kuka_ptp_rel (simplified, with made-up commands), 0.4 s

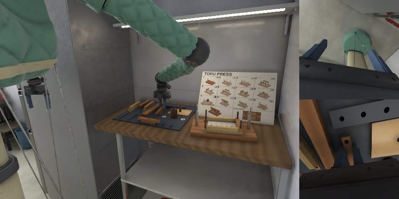R joints 47 45 -72 78 63 -71 43, 793 -369 833, 0 0 -100, -17 -99 0, 17. L joints 24 61 -70 140 41 -86 74, 366 229 965, 0 0 -100, 0 -100 0, 110. Torso joints 946. Base. Camera -425 -631 1265, 92 27 -28, 26 -96 -5

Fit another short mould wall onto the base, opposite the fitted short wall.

R: PTP_REL {A1 0.14, A2 5.33, A3 1.46, A4 6.74, A5 1.20, A6 -2.31, A7 0.33}
R: GRIP(0.3)
L: PTP_REL {A1 -0.03, A2 0.01, A3 -0.02, A4 0.08, A5 -0.08, A6 -0.03, A7 0.06}
SET_base({forward -0.1, left -0.1, turn_left -0.06})
